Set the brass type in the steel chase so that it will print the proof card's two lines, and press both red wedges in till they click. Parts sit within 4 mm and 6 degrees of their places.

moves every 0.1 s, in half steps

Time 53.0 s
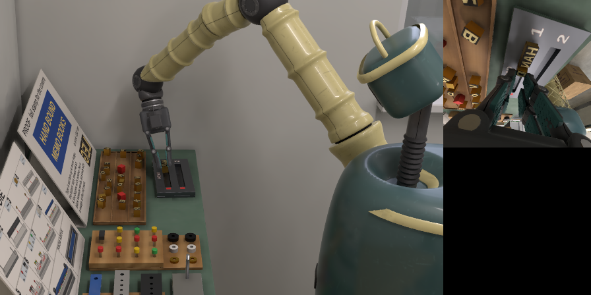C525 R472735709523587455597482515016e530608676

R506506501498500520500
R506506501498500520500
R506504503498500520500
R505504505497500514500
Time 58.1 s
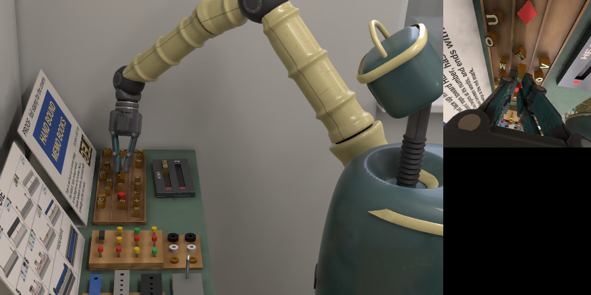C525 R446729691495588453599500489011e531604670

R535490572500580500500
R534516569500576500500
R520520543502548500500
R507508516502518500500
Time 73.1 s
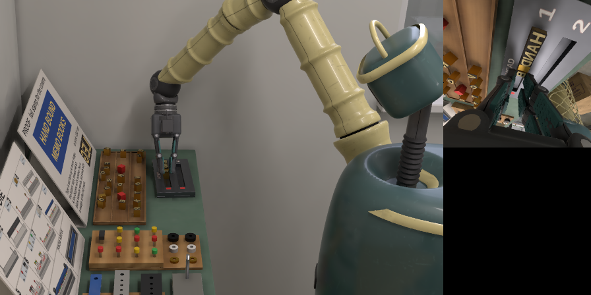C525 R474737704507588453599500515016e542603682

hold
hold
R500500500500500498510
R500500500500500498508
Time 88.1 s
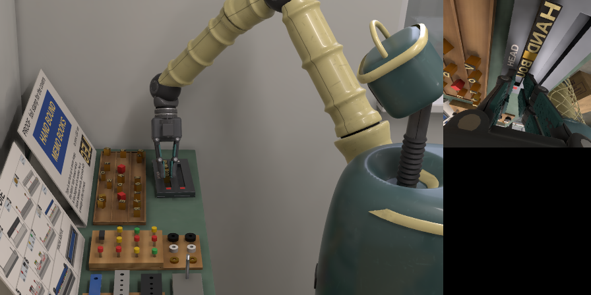C525 R475737698507588453599500515016e543601680

hold
hold
R502500500500500502510
R502500500500500500505
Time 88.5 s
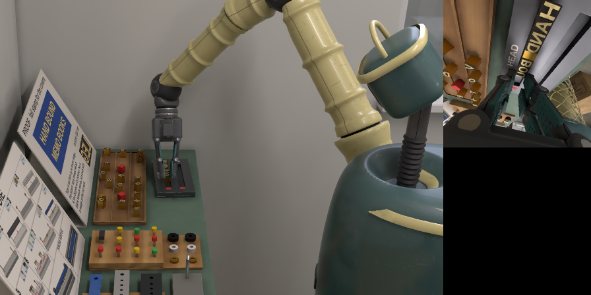C525 R475737698507588453599501515023e544601680

hold
hold
hold
R500492500
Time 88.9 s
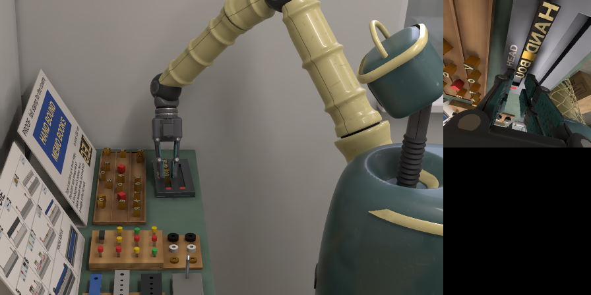C525 R475736699507588453599500515021e544601680

R500486500
R500480498
R500476500500502500500
R493476507500510500500
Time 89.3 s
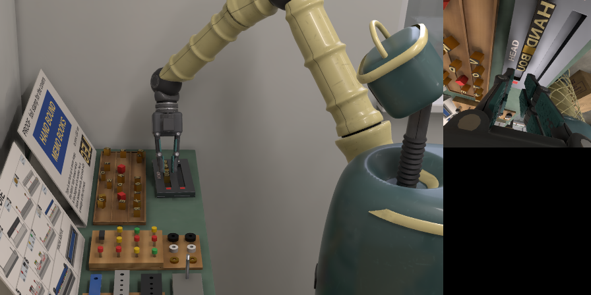C525 R475732699506588453599500514021e545599679

R483476515500524500500
R470482529500546500500
R457486543500566500500
R449492555502578500500
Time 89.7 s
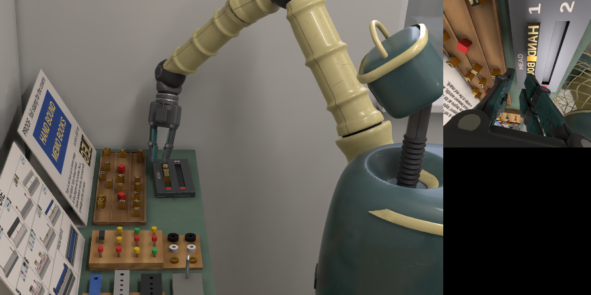C525 R467729707489588454597499475021e546598678

R444496561502582500500
R443498563500586502500
R447502563500586502500
R452504562502584500500
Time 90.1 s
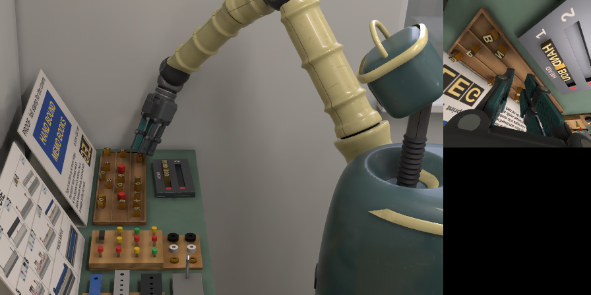C525 R455729720464588469563498422021e542599675

R455506555502576500500
R466510540502556502500
R481512527502534502500
R491508513502516500500
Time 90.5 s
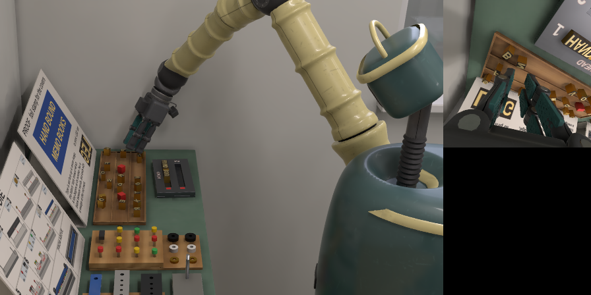C525 R449731728455588484532499405021e536600670

R498502502502506500500
hold
hold
R500510500
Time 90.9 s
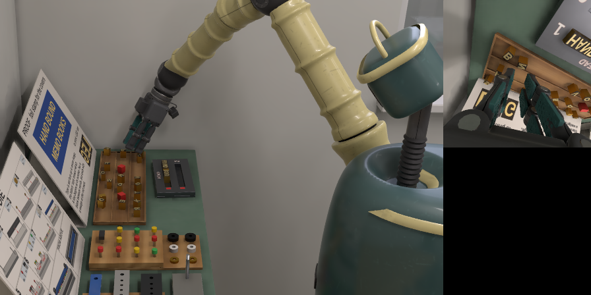C525 R449731728455588485530499405021e536600669

R500518500
R500520500
R500518500
R500512498
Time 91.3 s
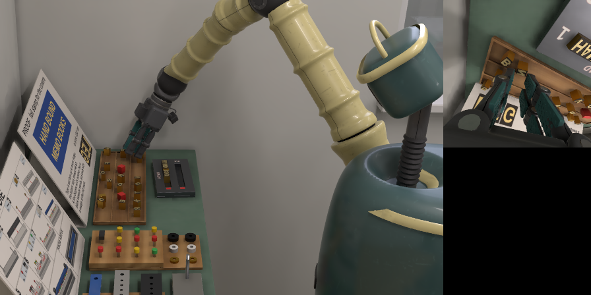C525 R449736728455588485531499405021e535602672

R500506498500500500479
hold
hold
hold
hold
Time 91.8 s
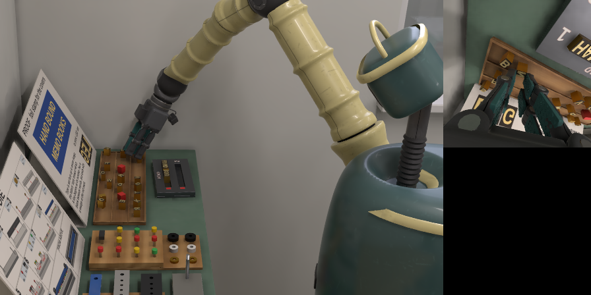C525 R449736728455588485531499405016e534603672

R500490500
R500480500
R500470498
R503464496500498500500e503486476
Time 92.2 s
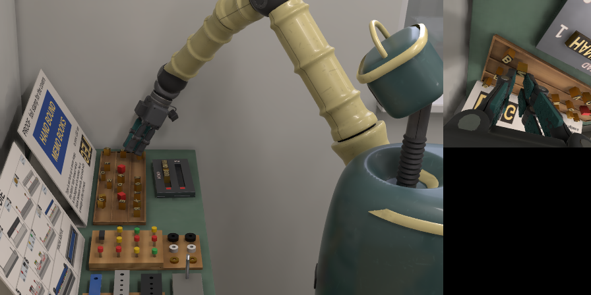C525 R449731728455588485531499405016e535600669

R506466489498490500500e507486483
R512472478498476498500e516488499
R527482462494454497500e523494519
R539488444491434494500e523500529
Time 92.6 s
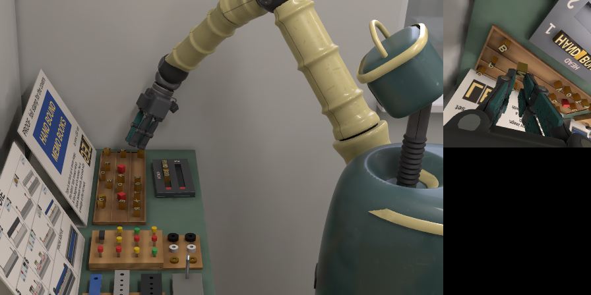C525 R454726722462588472554497416016e540598671

R545496433489422492500e515506529
R548500430490416490500
R551502426492412488500
R552504428494414487500
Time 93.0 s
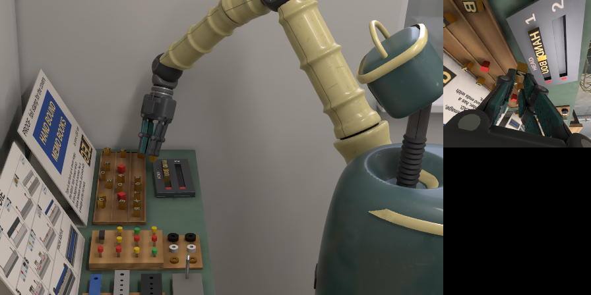C525 R464726707493588452592488464016e540600673

R550508430495418485500
R546510438496424487500
R533514455498444489500
R522514472499464494500
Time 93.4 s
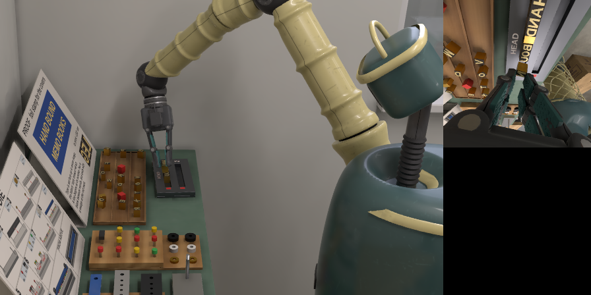C525 R473728696521586454598481508016e536600670

R509510485
hold
R502500498500498500500
hold
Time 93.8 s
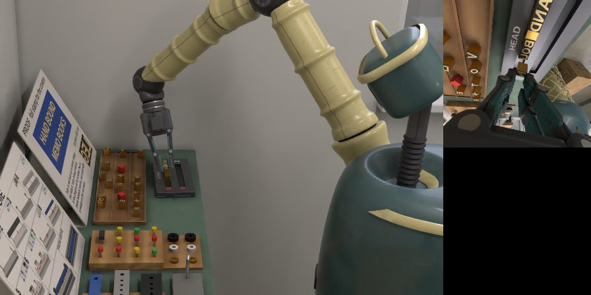C525 R474730695525586456597480515016e535601669

hold
hold
R500502500
R500506500
R500510500
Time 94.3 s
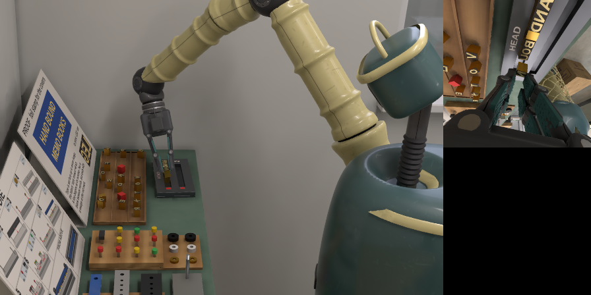C525 R474730695525586456597480516016e535601669

R500512498
R500510498
R500508500502502500500
R500508500
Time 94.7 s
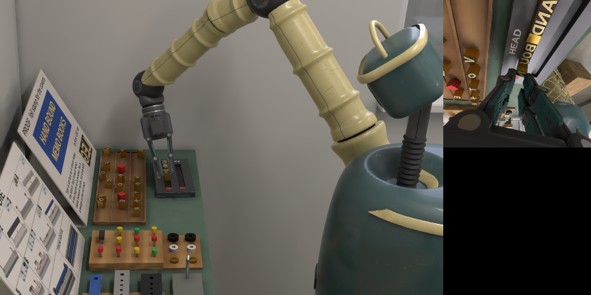C525 R474733695525586456597480515016e534602670

R500506498500500500500
R498504498
R496504499
R498502500500500502500
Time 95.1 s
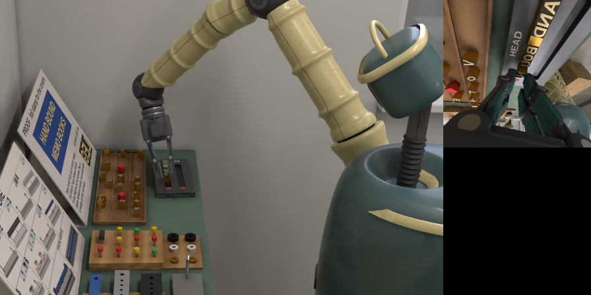C525 R474734695525586456597480515016e533603670

R500502500499500506500
R502504500497500514500
R506504501498500520500
R506504501498500520500
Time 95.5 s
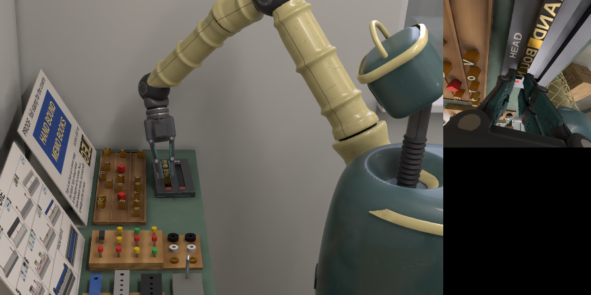C525 R474735695517587455598489515016e538601674

R506506503496500520500
R506506503497500516500
R503504505
R502502502499500504500
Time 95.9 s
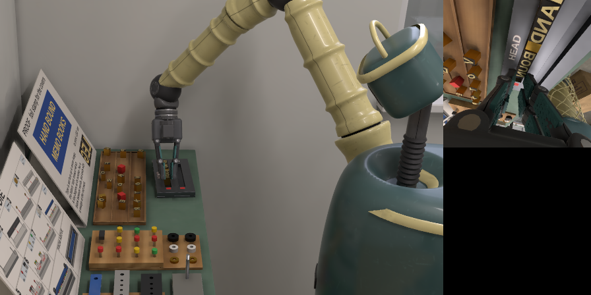C525 R475736695507588453599500515016e545600680

hold
hold
hold
R500500500
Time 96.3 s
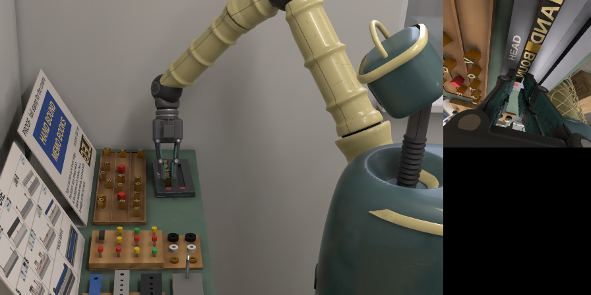C525 R475736696507588452599501515016e545600680

R500500500502500500510
R500500500502500500508
hold
hold
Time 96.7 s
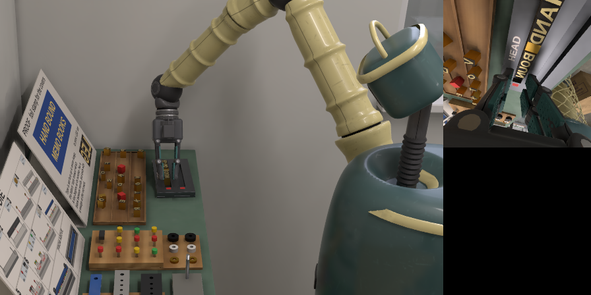C525 R475736696506588453599501515024e545600680

R500498500
R500494500
R500488498
R500482498
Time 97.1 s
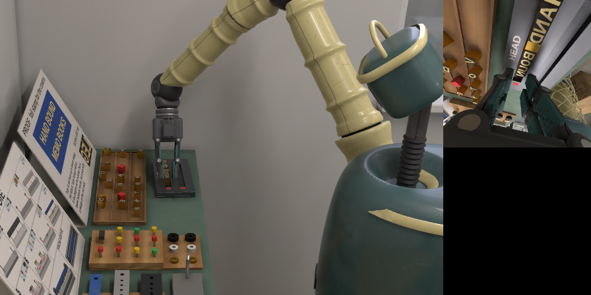C525 R475735696506588453599501515024e546599679

R498476498500502500500
R493476497500510500500
R483478493500524500500
R466484483502548498500
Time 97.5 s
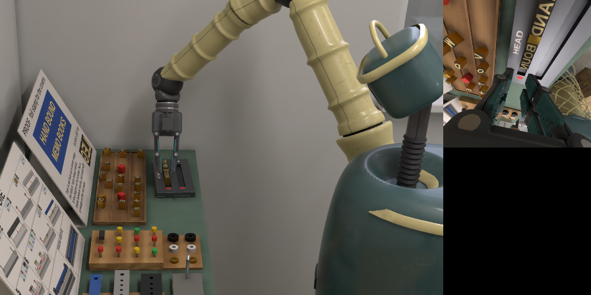C525 R474730695502588453600501506024e547597677

R451488479504568499500
R441490477506580499500
R439494478506588499500
R437496480507590497500
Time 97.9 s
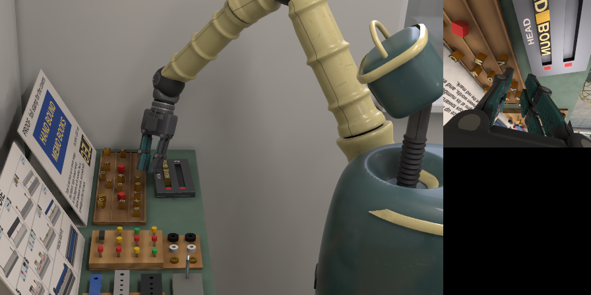C525 R461729690479590462587499450024e544592663

R439498480505590497500
R439500480505590497500
R442504483505588497500
R444506485503584496500
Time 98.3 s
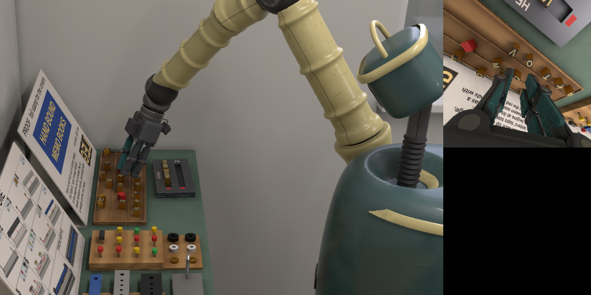C525 R448729686464592484537499407024e534592638

R450506486503578496500
R465510491503558496500
R479510494500536498500
R490508498500516500500
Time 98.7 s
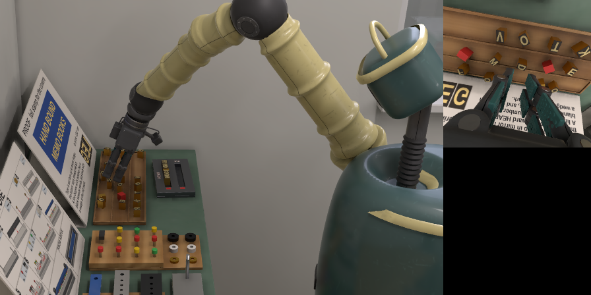C525 R440731685464593502492499400024e523600615

hold
hold
hold
R500508500500502500500
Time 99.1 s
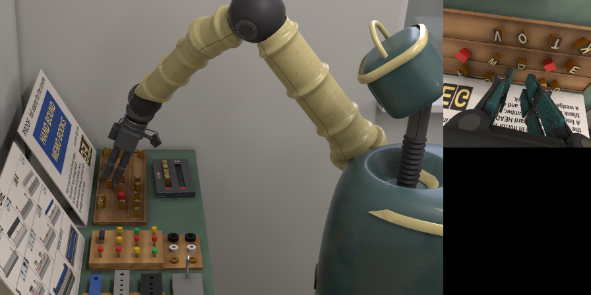C525 R440732684464593502492499400024e523600615

R500518500
R500522500e487508506
R502520500
R502514500
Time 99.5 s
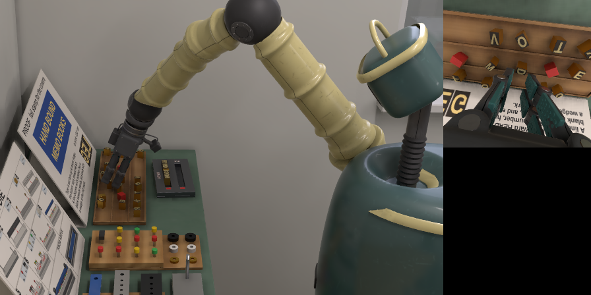C525 R440736684464593502491499400024e521601616

R500506500500500500476
R498502500
hold
hold
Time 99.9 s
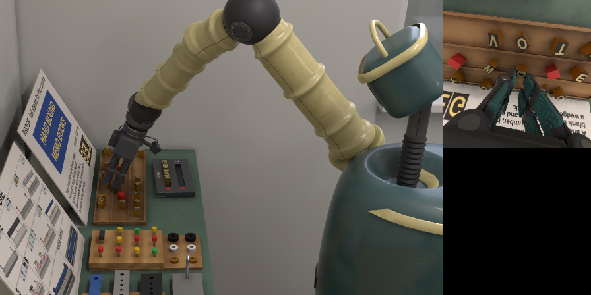C525 R440737685464593502491499400016e520601617

R500498500
R500492500
R500482498
R502470498
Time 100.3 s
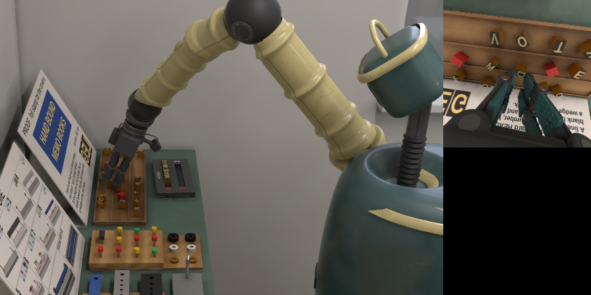C525 R440734684464593502491499400016e521601616

R502462500500498500500
R506466501498488500500
R514474503498476500500
R529484506494452499500
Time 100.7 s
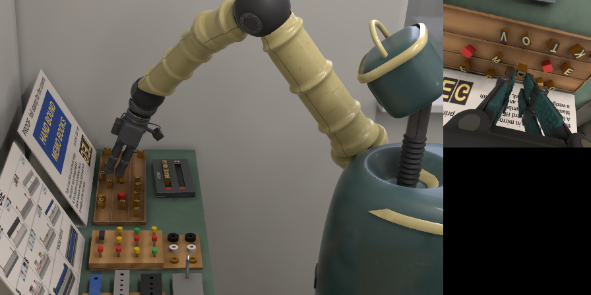C525 R442728685464593497505498400016e525597618

R544490506492432499500
R553494510489418496500
R555498508489412494500
R557502509491412492500
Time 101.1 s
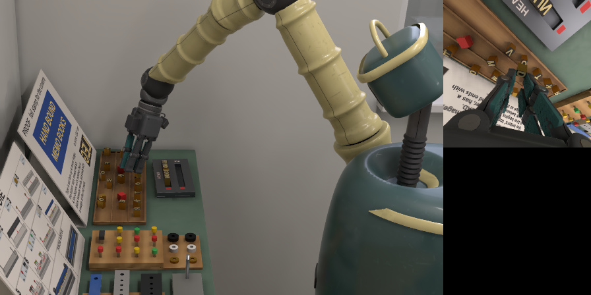C525 R454727687477593471562491422016e535592642

R559502509491410492500e511512580
R561504510492410490500
R561506512494412489500
R559508513498414487500
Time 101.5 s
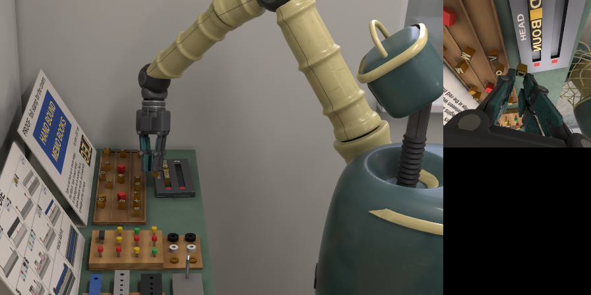C525 R467728689506592461596484477016e537595657

R555510512500422490500
R539512507500442492500
R526512505499464494500
R512508502501482496500
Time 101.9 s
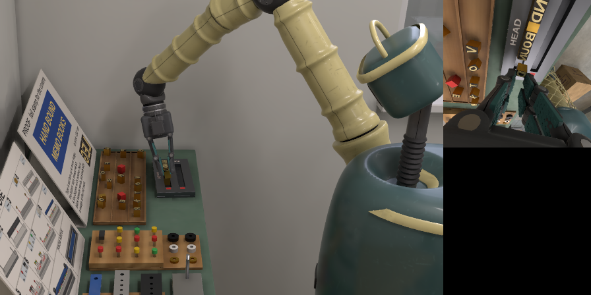C525 R475730691524591466597480514016e535597660

hold
R500500498
hold
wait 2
R500502498
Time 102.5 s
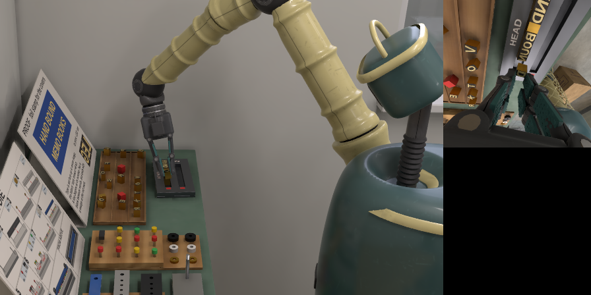C525 R475730691525591467597479515016e535597660

R500506498
R498508498
R498508500
R500510500
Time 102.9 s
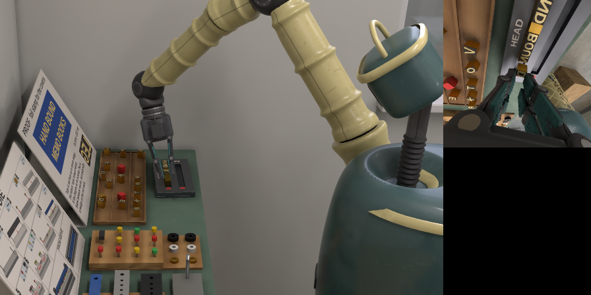C525 R474732691525591467597479515016e534598660

R502510500
R500508498
R500506498
R498506500
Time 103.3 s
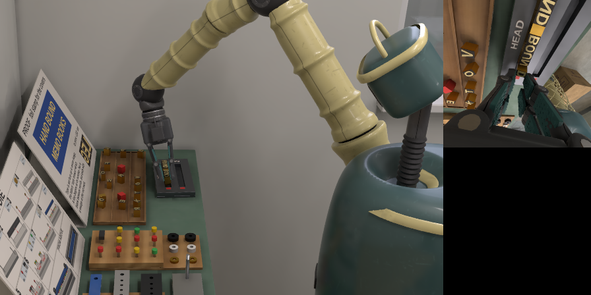C525 R475734691525591467597479515016e533599661

R498504500
R498504500500500502500
R498502498499500506500
R500502500498500510500
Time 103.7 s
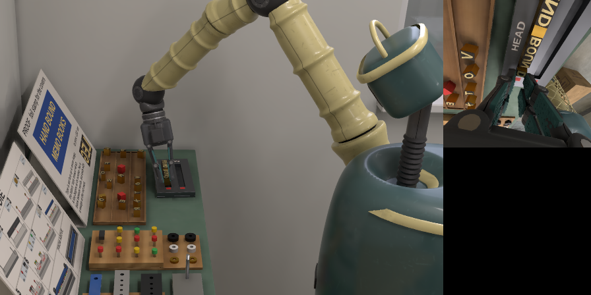C525 R474735691523591467597482515016e534598663

R504504501497500516500
R506506501498500522500
R507506503498500522500
R505504505497500518500
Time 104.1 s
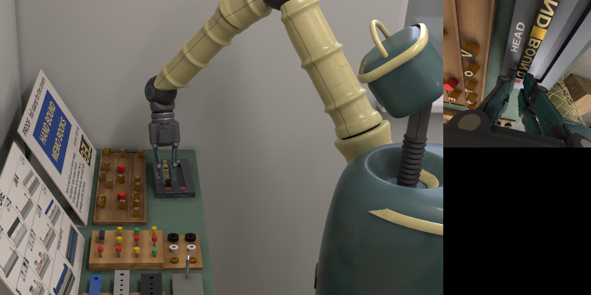C525 R476737691509593465599496515016e543596670

R503504505498500512500
R502504502
R500502502
hold
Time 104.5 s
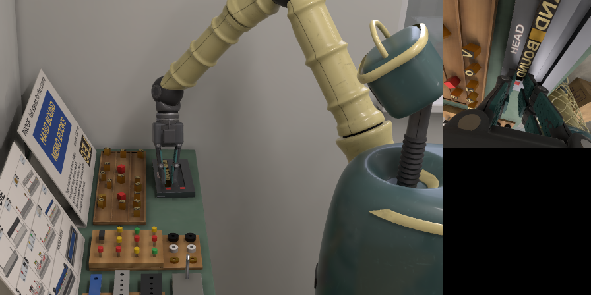C525 R476737692506593464599500515016e545596672

hold
hold
R500500500500500500510
R502500500500500500508
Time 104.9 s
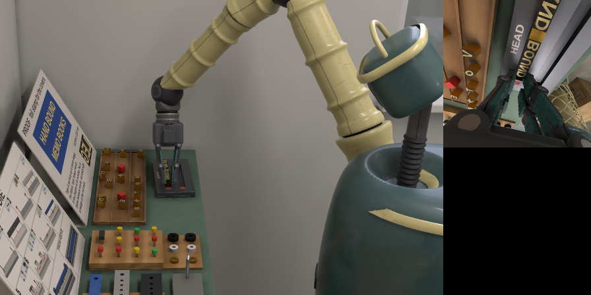C525 R476737692506593463599500515020e545596672

hold
hold
hold
R498494500
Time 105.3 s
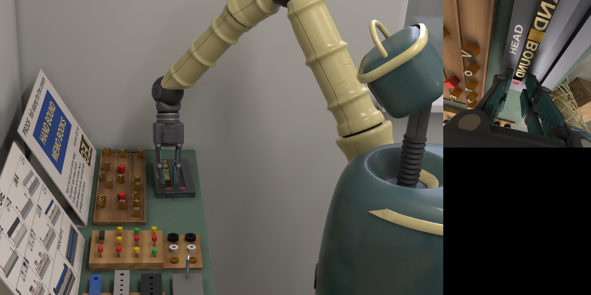C525 R476737692505593464599500515024e545596672

R500488500
R500480498
R500476498500498500500
R496476499500488500500
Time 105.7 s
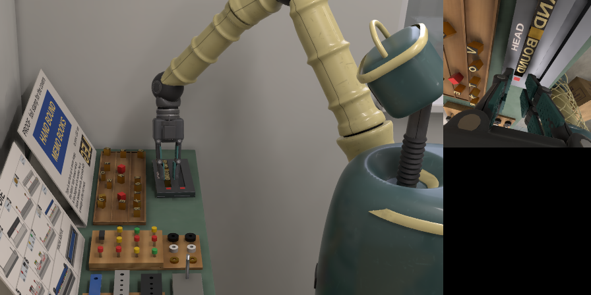C525 R476733692506593464599500516024e547594671

R490480500500474500500
R481484503500450500500
R473488505500426500500
R468494506500412500500
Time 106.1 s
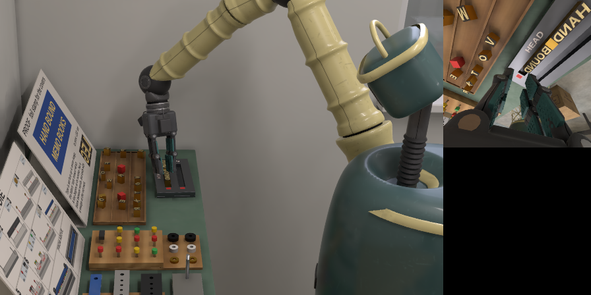C525 R472729693518593468586501550024e544596672

R464496507500406500500
R461496511502404500500
R459498511502406500500
R457500510500406500500
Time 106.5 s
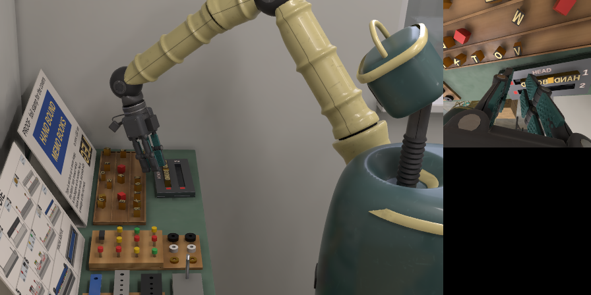C525 R464729695534593488532501595024e536602673

R457502514500404500500
R455504514502404500500
R451504511502406500500
R451506509500410500500e492512511
